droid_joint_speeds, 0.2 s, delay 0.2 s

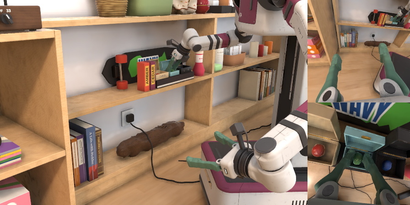R joints -24 48 115 13 -66 -115, 314 -529 490, 41 -40 -82, -70 -71 0, 23. L joints -14 43 67 141 -76 82, 294 322 444, 57 -81 -12, -74 -57 36, 100. Torso joints 420. Camera 456 1081 814, -3 -95 -30, -100 3 0

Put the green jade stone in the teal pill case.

[0.00, 0.00, -0.01, 0.00, 0.01, -0.01, 0.62, 0.00, 0.00, 0.00, 0.00, 0.00, 0.00, 0.00, 0.000]
